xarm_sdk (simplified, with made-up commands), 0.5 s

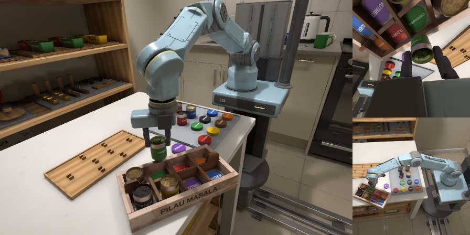R 743 23 110, 0 0 -100, 64 -77 0, 40. Base. Camera 1078 299 400, -72 -52 -46, -56 82 -3
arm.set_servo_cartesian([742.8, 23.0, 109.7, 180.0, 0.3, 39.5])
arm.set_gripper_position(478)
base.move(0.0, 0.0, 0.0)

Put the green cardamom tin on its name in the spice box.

arm.set_servo_cartesian([769.4, 44.9, 101.3, 179.8, 0.0, 39.4])
arm.set_gripper_position(361)
